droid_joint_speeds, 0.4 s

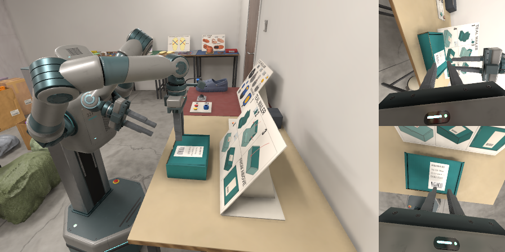R joints 133 21 -119 83 -50 86 39, 620 -120 974, 0 0 -100, 20 -98 0, 34. L joints 139 -12 -101 121 -100 97 49, 489 -104 971, 88 17 -44, 43 8 90, 34. Torso joints 455. Base. Camera 894 -749 1367, -31 83 -46, 94 33 -4

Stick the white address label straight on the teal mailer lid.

[0.00, 0.01, 0.01, -0.19, -0.01, 0.13, -0.15, 0.73, 0.00, 0.00, 0.00, 0.01, 0.00, 0.00, 0.00, 0.74, 0.000, 0.000, 0.000, 0.000]
